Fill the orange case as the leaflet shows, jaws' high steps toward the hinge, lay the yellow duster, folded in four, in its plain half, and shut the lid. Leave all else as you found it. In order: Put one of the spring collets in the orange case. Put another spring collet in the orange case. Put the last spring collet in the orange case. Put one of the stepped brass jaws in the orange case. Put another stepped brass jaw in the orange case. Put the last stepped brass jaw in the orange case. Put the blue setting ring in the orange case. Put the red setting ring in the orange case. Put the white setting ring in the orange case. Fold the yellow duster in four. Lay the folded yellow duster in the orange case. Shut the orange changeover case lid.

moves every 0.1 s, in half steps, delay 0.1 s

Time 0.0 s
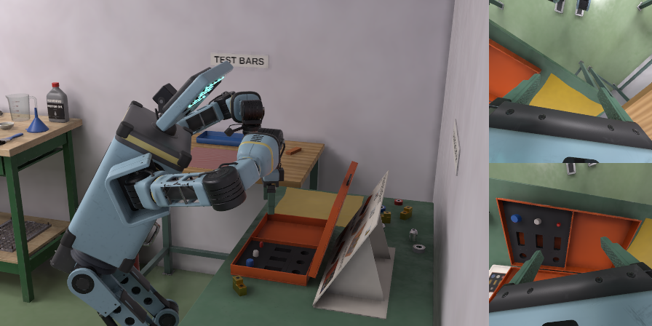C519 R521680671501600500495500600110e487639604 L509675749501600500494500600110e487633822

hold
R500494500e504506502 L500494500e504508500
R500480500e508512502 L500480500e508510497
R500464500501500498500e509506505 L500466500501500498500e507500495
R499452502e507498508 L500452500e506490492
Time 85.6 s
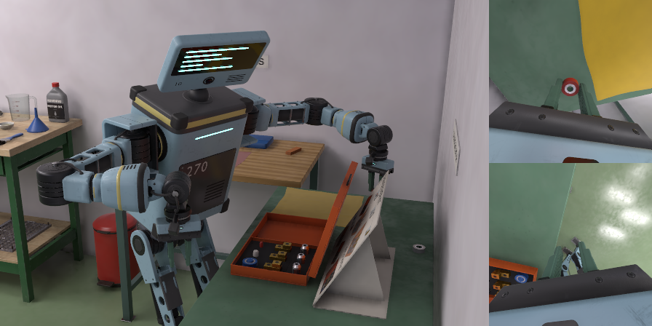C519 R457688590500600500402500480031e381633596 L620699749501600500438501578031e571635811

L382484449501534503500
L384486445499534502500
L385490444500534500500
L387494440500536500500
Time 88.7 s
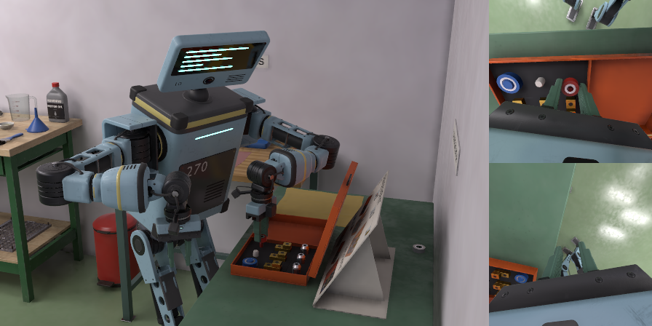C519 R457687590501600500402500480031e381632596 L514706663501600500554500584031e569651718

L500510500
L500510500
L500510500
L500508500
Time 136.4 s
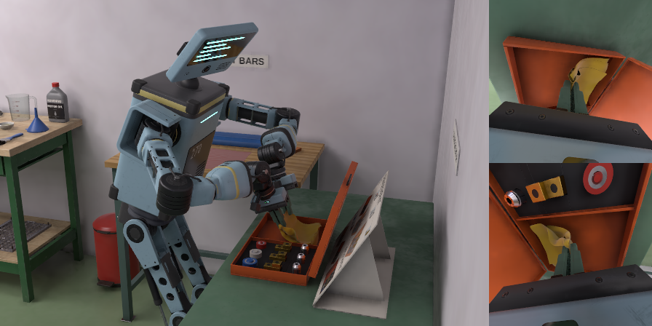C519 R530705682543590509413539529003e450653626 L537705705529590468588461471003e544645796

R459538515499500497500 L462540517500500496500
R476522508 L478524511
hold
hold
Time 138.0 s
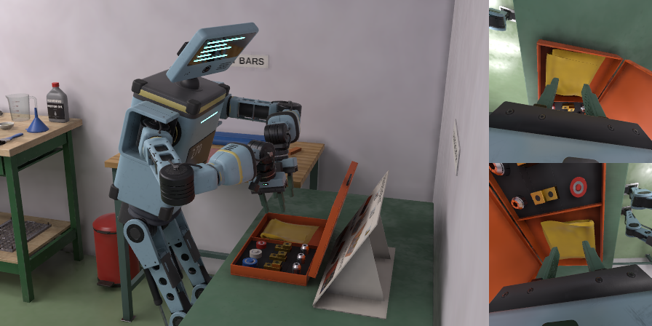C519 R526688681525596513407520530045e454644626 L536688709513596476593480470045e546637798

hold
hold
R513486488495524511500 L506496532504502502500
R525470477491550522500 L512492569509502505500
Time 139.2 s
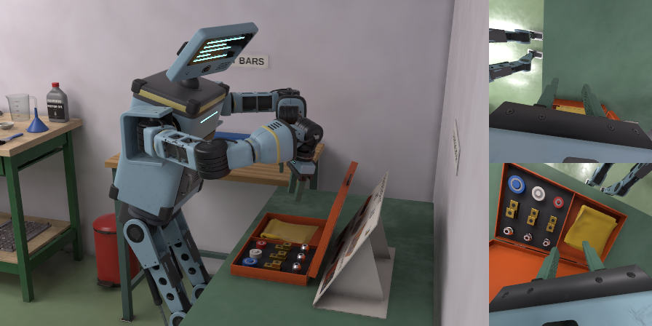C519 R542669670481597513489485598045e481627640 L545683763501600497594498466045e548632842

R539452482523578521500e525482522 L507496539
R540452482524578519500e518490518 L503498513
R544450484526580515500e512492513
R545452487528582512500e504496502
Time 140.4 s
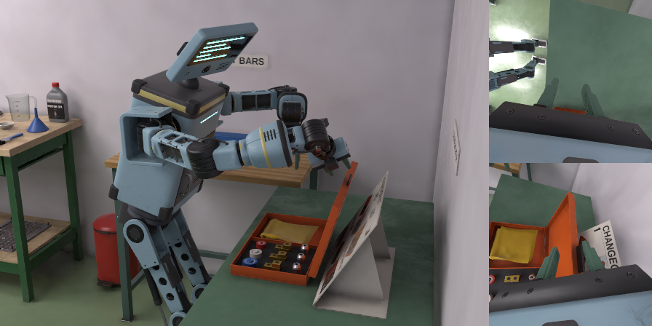C519 R576646656551563559585454475045e474629635 L546682768500600500594500465045e547631846

R534556490
R526550493
R513530496
hold
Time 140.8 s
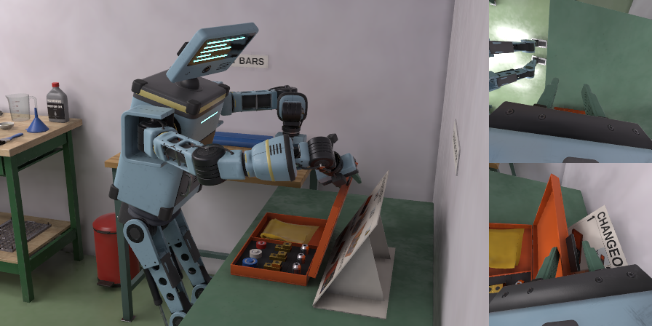C519 R582656654553562557584453472045e478634637 L546682768500600500594500465045e548631846

R500500500500500500500
hold
hold
R470490510499500497500
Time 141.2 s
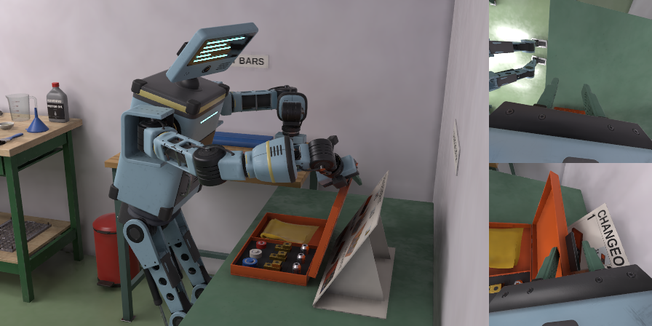C519 R582656654553562557584453472045e478634638 L546682768500600500594500465045e547631846

R436480519497500496500e424496450
R411482524496500494500e403494444
R400490530499500493500e398500450
R394504531499498493500e391506458
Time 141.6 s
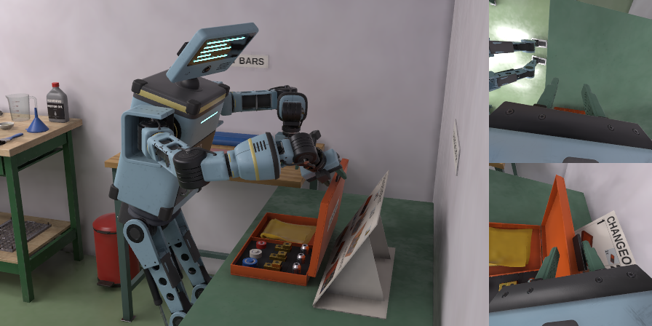C519 R565652660557561556581448473046e459634627 L546682768500600500594500465045e547631846

R394518531498498495500e391506467
R396530532498500495500
R400540532499500493503
R403550531499498493500
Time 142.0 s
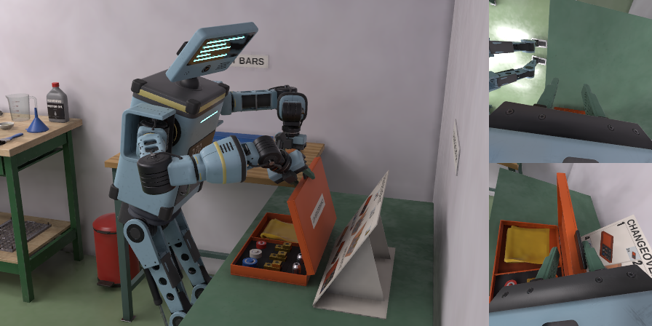C519 R543658667560558554578443474048e435635621 L546682768500600500594500465045e547631846

R409556530499498493503
R417566527497500492500
R423574524496500494500
R423576524498498495500
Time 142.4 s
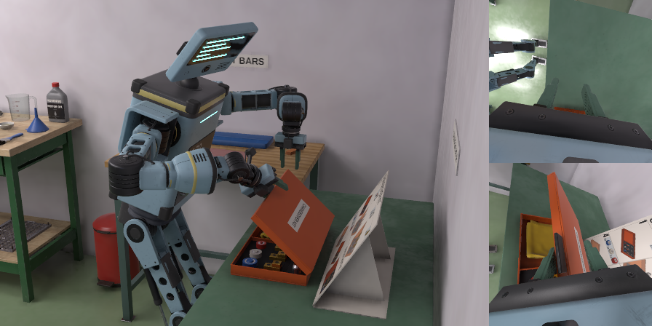C519 R524672673563556553575438475051e416635621 L546682768500600500594500465045e547631846

R426578523499498493500
R438584520497500492500
R452590514496500494500
R470582510498500495500
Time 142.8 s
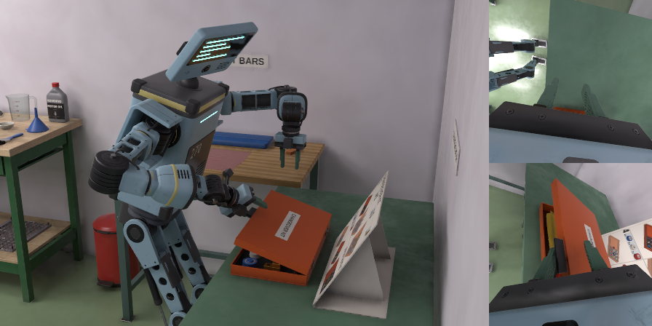C519 R511691677566553553571434477051e407635623 L546682768500600500594500465045e547631846

R482566504
R492538503
R497514501498500499500
hold
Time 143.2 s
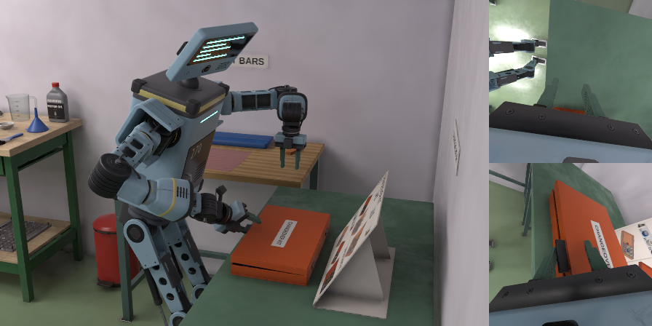C519 R509700678567552552570432477051e408637623 L546682768500600500594500465045e547631846

hold
R500502500
R500504500502500501500
R500506500
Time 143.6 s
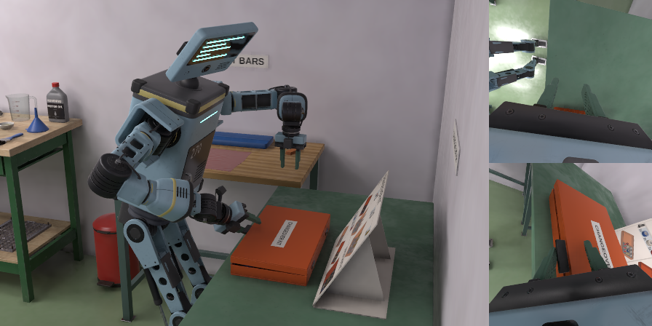C519 R509700678567552552570432477051e409637623 L546682768500600500594500465045e547631846

R500506500
R500506500
R500506500
R498506499
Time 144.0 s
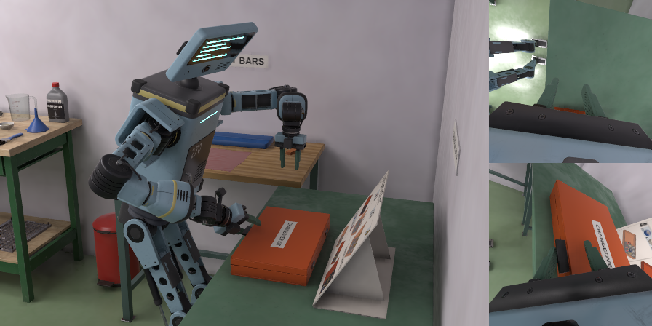C519 R509702678567552553570433477051e409638623 L546682768500600500594500465045e547631846

R498506499
R500508500
R500508500
R498506499
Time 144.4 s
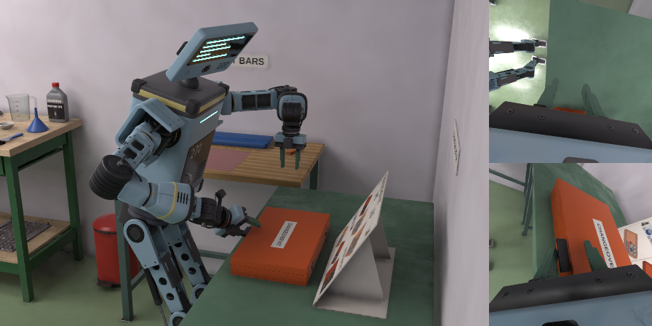C519 R508703678567552553570433477051e409638623 L546682768500600500594500465045e547631846

R498506499
hold
hold
hold
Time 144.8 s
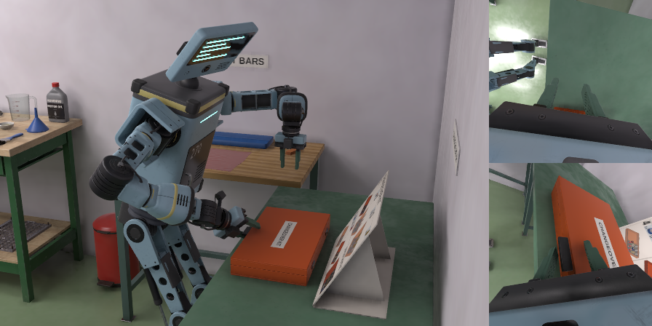C519 R508704678567552553570433477051e410638623 L546682768500600500594500465045e547631846

R484484505
R468468510499500497500
R462452512
R467444512
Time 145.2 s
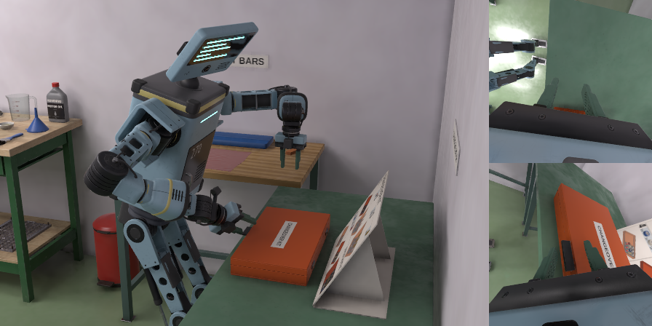C519 R503698679568552552569432477051e403633624 L546682768500600500594500465045e547631846

R478432507e456470516
R488426505
R494430504
R494442504
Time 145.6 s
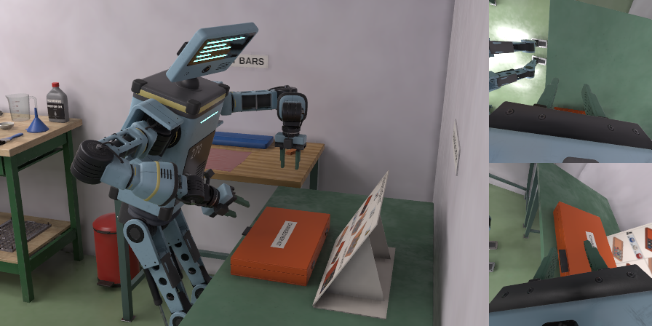C519 R499683681568552552570432478051e395627628 L546682768500600500594500465045e547631846

R496466503
hold
hold
hold
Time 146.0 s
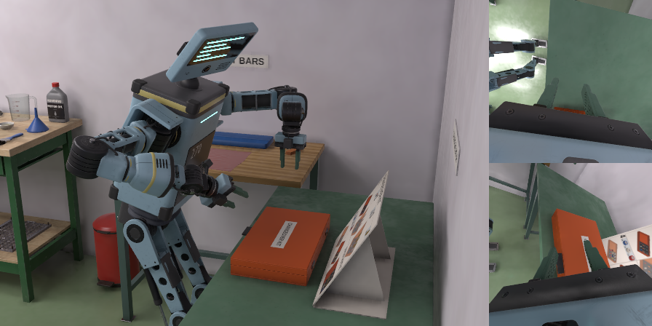C519 R498679681568552552570432478051e393625628 L546682768500600500594500465045e547631846

hold
hold
hold
hold
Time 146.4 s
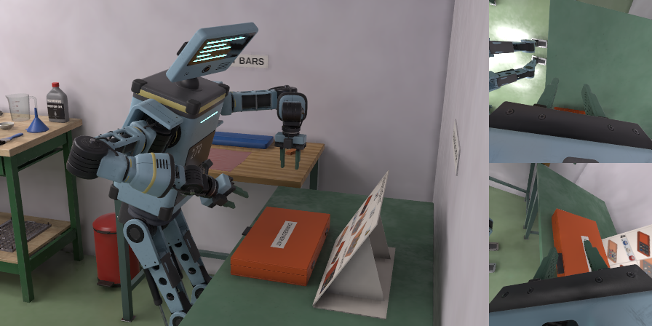C519 R498679681568552552570432477051e393625628 L546682768500600500594500465045e547631846

hold
hold
hold
hold
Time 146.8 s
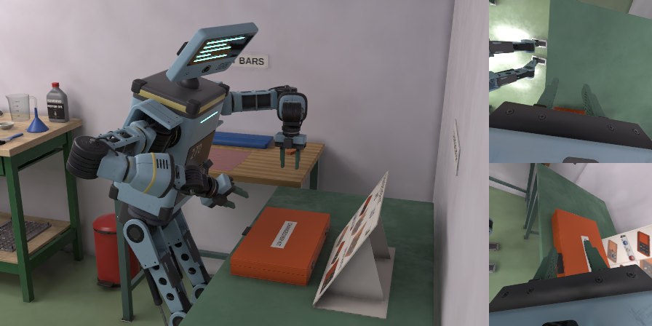C519 R498679681568552552570432477051e393625628 L546682768500600500594500465045e547631846

done
